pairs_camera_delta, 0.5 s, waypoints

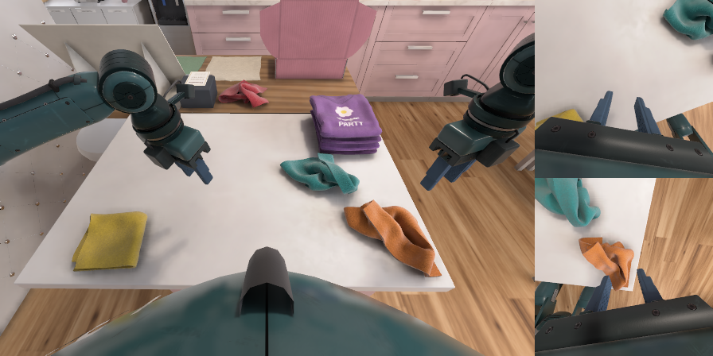R 319 1 429, 0 65 76, 94 -26 22, 46. L -141 -9 470, 18 54 82, 85 33 -40, 39. Base. Head 0 49. Camera 1288, 0 -66 -75

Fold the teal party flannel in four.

R: position x=-1 y=-1 z=-1 rotation rx=+0.0 ry=+0.0 rz=+0.0 | L: position x=-1 y=+0 z=+0 rotation rx=+0.0 ry=+0.0 rz=+0.0 | base forward=+16 left=-34 turn_left=+0.0
